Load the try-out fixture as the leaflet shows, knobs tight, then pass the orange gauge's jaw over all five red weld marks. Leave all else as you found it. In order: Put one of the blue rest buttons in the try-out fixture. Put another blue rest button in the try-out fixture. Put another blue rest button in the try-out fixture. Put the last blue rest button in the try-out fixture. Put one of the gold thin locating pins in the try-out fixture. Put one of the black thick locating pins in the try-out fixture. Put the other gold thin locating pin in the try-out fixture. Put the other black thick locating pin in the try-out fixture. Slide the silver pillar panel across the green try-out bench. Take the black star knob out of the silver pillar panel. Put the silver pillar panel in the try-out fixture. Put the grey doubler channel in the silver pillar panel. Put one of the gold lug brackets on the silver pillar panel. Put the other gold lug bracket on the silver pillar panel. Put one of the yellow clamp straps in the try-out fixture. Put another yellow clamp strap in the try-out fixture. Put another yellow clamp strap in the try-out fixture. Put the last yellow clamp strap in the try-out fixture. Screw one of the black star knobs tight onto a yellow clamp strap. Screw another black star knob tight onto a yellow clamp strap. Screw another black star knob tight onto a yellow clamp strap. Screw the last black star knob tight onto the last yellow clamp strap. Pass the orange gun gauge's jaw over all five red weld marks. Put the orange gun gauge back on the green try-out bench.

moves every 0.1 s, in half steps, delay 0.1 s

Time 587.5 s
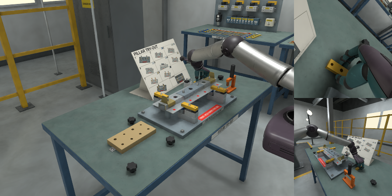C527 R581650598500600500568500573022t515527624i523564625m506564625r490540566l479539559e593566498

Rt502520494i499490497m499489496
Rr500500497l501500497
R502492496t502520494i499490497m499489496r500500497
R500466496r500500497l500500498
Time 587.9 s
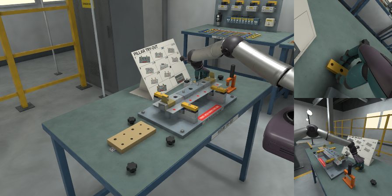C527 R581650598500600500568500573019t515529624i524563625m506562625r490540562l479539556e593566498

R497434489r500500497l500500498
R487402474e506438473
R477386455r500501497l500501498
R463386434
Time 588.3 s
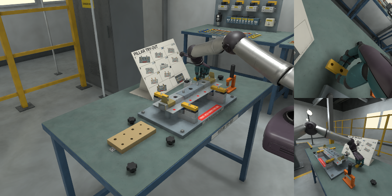C527 R580638595500600500568500573019t515529624i524563625m506562625r490540559l479540553e593558494

R455398416500502500500
R441412397500504500500r499501499l500501499
R433424381
R427438371500504500500
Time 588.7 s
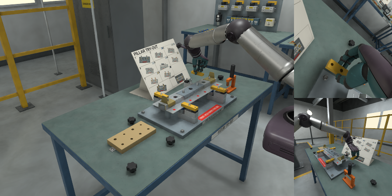C527 R571624581500600500569500572019t515529624i524563625m506562625r490541557l478541552e591545482

R429454372r500501499l500501499
R442480393
R458504422500502500500
R478514453
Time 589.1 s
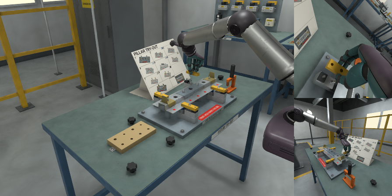C527 R561619563500600501570500572019t515529624i524563625m506562625r490542556l478542551e587538469

hold
hold
hold
hold
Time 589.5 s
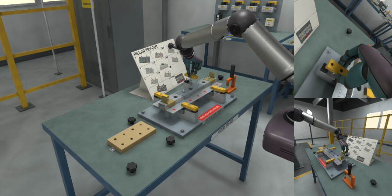C527 R560621560500600501570500571019t515529624i524563625m506562625r490542556l478542551e586537468

R502506501497500501500
R503516504496500500500
R504524502
R504526502
R503526499498498499500
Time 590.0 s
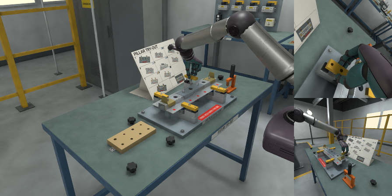C527 R560624561500600499570501571019t515529624i524563625m506562625r490542556l478542551e586539469

R503526499
R503524499
R503520499
hold
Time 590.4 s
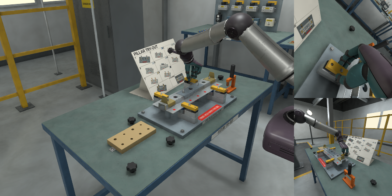C527 R560628561501600498570501572019t515529624i524563625m506562625r490542556l478542551e585541470

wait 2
Rt501515496i499493498m500492497r500501500
R503494499t500505499i499497499m500497499
R505476503t500499500i500501500m500501500r500499500
R510458508502498501500t500497500i500503500m500503500r500499500
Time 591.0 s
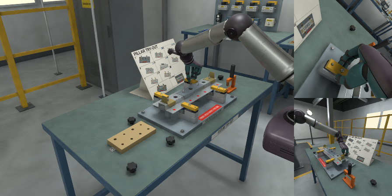C527 R560628561501600498570501572020t515528624i524563625m506563626r490543556l478542551e585541470

R527446522502490501500t500496500i500505500m500505500
R549450540502482501500t500494500i500507500m500509500r500500503l501498502
R574468564500472500500t500496500m500507500r500499504l500499503
R593484583500464500500t500496500i500505500m500505500r500499507l501498506
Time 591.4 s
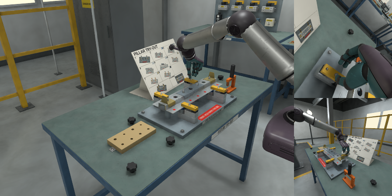C527 R564621565500600499566501576032t515523624i524570625m506570626r490541558l478541552e590536471

R614504599500456500500t500491500i500510500m500510500l500499504
R626516611502452501500r500500504e585490570
R632526616502450501500l500500502
R636532618501448503500r500500502l501499502
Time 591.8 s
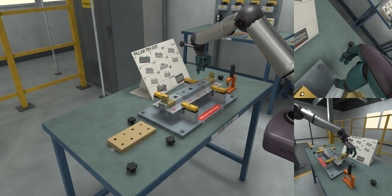C527 R581622580501600498546501589050t515514624i524579625m506580626r490541564l478540557e601534481

R638536619501446503500t500499500i500501500l500500502
R638538619503446504500l500500501
R636542618504448502500l500500501
R631544615504450502500
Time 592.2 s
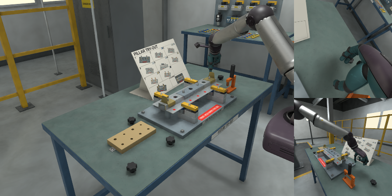C527 R601627599500600498519502598053t515513624i524581625m506581626r490541566l478539559e620539496

R614546599504458502500
R592546578504466502500
R559534546
hold
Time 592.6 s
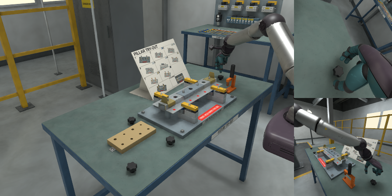C527 R618635615500600499496501600053t515513624i524581625m506581626r490541566l478539560e638550507

R511504506502496501500
hold
hold
hold
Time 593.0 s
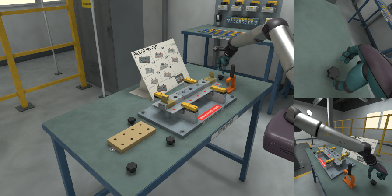C527 R621636617500600500493500600053t515513624i524581625m506581626r490541566l478539560e640552508

hold
hold
R499498497
R497498496
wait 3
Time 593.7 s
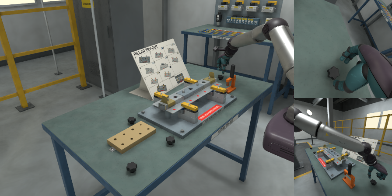C527 R621637617500600500494500600053t515513624i524581625m506581626r490541566l478539560e640552508

R499518497500498500500t500501500m500499500
R499538497t500506500i500497500m500497499l500500499
R501556498t500503500m500496500l501500500
R501556498t500507500i500496500m500497500r500500499l501500499
R501544498t500504500i500496500m500496500r500500501l500500501
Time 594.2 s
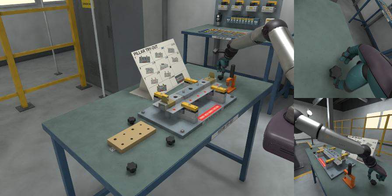C527 R620642617500600499493501600046t515517624i524578625m506578625r490541566l479539559e639555510

R499526497t500504500i500495500m500495500
Rt500503500i500495500m500495500r500500501
Rt500503500i500495500m500495500
Rt500504500i500495500m500495500
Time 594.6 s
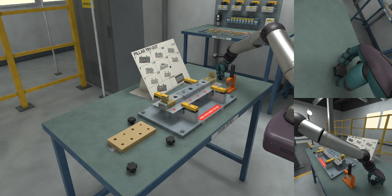C527 R620647617500600500493500600036t515522624i524572625m506572625r490540567l478539560e639557511

Rt500504500i500495500m500495500
Rt500501500i500499500m500499500
Rt501512497i499495499m500495498r500500498l501500498
Rt502523493i499490497m500490496r500500497l501500497
Rt502528491i498487496m499487495r500500497
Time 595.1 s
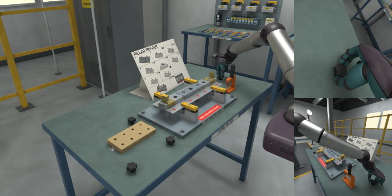C527 R620647617500600500493500600030t515524624i524569625m506569625r490541565l479539559e639557511

Rr500500497l501500497
Rt502527491i498485496m499486495r500500497
R499494497502498501500r500500497l501500498
R495476493502494501500r500500497l500500498
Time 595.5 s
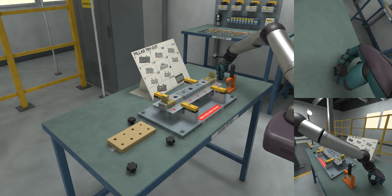C527 R620647617500600500493500600029t515525624i523569625m506569625r490540562l479539556e639557511

R487456486502486501500
R468438467500468500500r500500497l500500498
R446434445500448500500
R418432421500422500500
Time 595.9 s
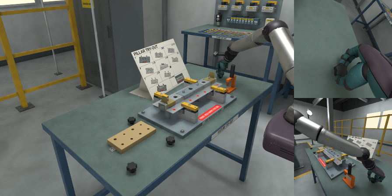C527 R618641614500600500483500599029t515525624i523569625m506569625r491540558l479539553e644551508

R398432403500404500500r499501499l500501499
R383434390500388500500e589492483
R373436382502380501500
R371438379501376503500r500501499l500501499
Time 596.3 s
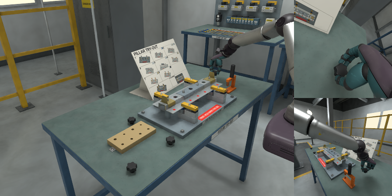C527 R602632600501600500437501578029t515525624i523569625m506569625r490541557l479540552e656548505

R371438379501374503500
R370440376501374503500
R371442377499374502500r500502499l500501500
R373450378499378502500
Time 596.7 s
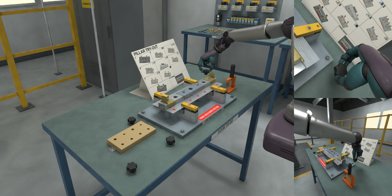C527 R582622581500600501402500522029t515525624i523569625m506569625r490542556l478541551e657552507

R380458386499384502500
R402476405499404502500
R428492428497428501500
R456504455497456501500
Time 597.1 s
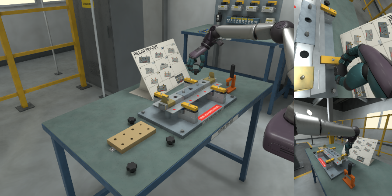C527 R564616564499600501407500463029t515525624i523569625m506569625r490543556l478542551e645557511

hold
R492502489
hold
hold
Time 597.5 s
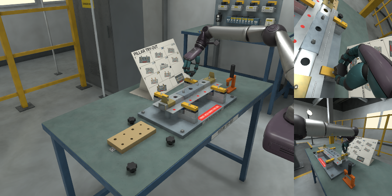C527 R560617560499600500413499450029t515525624i523569625m506569625r490543556l478542551e642559512

hold
R501506498
R502514496501500503500
R502522496
R502522496501508503500
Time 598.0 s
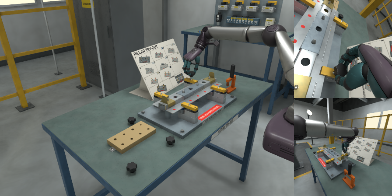C527 R560618560498600500413498450029t515525624i523569625m506569625r490543556l478542551e642560512

R499516497502548501500
R499508497500596500500e563424460
R497500496500634500500
R497502496500650500500
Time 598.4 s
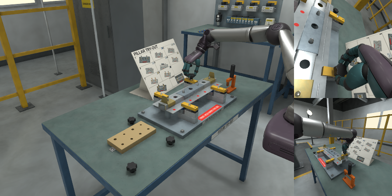C527 R560621560499600501403499477029t515525624i523568625m506569625r490543556l478542551e650551507

R499502497502644501500
R500502496502632501500
R502502496504620502500
R502502496504610502500
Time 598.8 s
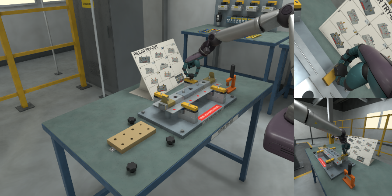C527 R559621560500600501414500551029t513524624i523568625m506568625r490543556l478542551e639529491

R501502498502602501500
R501500498502598501500
R501500498500600500500
R501500498501604498500
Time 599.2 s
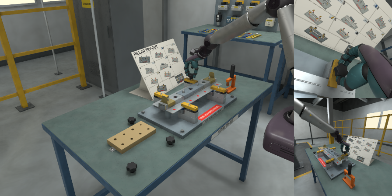C527 R559621560500600501454499589029t513525624i523568625m506569625r490543556l478542551e615522474

R501500498502610496500
R501496498502624496500e359558441
R501492498502634496500
R500492496502608496500
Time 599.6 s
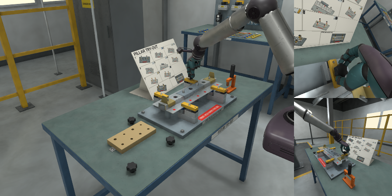C527 R559621561500600500513500599029t514525624i523568625m506569625r490543556l478542551e594529463

R500492496502568496500
R500492496
R500492496501510498500t505528491
hold
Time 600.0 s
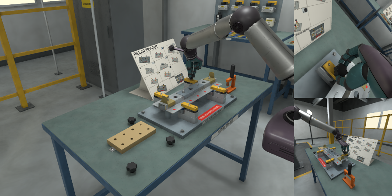C527 R560621561502600501550499587029t514525624i523568625m506569625r490543556l478542551e587535463

hold
R504494505499500502500t503522494i499488497m500488496
R508498514498496504500t501508498i500495499m500495499
R498498529498488504500t500499500i500501500m500501500
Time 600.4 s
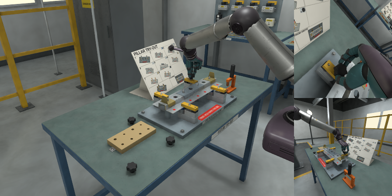C527 R560621561502600501551499586029t515525624i524569625m506569625r490543556l478542551e587535463

R487498545499476502500t500498500i500504500m500504500
R486498559499468502500t500498499i500507500m500507500
R498500563500464500500t502499499i500507500m500507500r500499502l500500502
R518500554500464500500r500498506l500499503
